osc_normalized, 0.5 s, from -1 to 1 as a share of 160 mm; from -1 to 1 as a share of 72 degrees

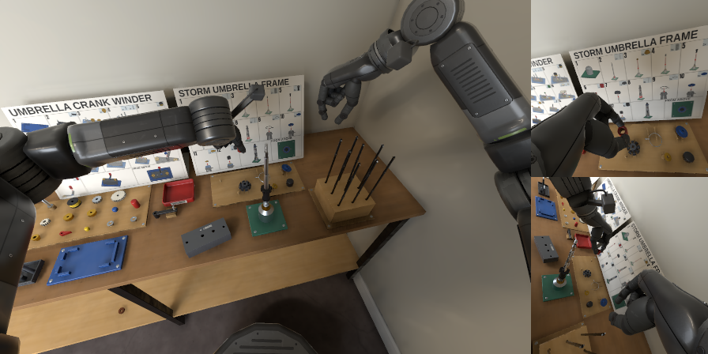R 549 -143 316, 0 0 -100, 50 86 0, 7, tips 15 31 125, 15 63 126, 6 43 74, -10 40 66, -22 39 60. L 567 83 210, 24 -33 -91, -82 -57 -1, 5, tips 16 -32 124, 16 -59 125, 7 -45 63, -10 -42 56, -22 -42 51. Base. Head 1 44. Camera 112 1 592, 67 1 -75, 2 -100 0

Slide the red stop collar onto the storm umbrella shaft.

[0.000, 0.000, 0.000, 0.000, 0.000, 0.000, 0.86, 0.000, 0.000, 0.000, 0.000, 0.000, 0.000, 0.000, 0.000, 0.000, 0.000, 0.000, 0.000, 0.000, 0.000, 0.000, -0.296, -0.218, 0.593, 0.000, 0.000, 0.000, 1.00, 0.000, 0.000, 0.000, 0.000, 0.000, 0.000, 0.000, 0.000, 0.000, 0.000, 0.000, 0.000, 0.000, 0.000, 0.000, 0.000, 0.000, 0.000, 0.000, 0.000]
